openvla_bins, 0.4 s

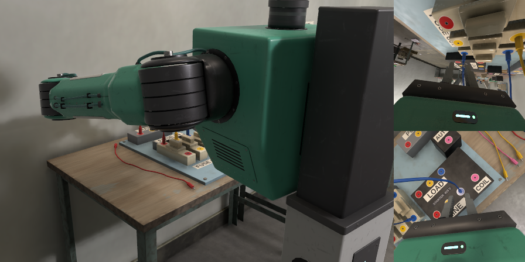R 244 -58 1430, -11 64 76, 98 -4 18, 27. L 6 -5 1327, 68 56 47, -33 -34 88, 27. Base. Camera 558, 2 -94 -34

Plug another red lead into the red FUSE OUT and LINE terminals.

125 73 109 75 126 116 64 88 115 89 119 154 178 62 128 128 128
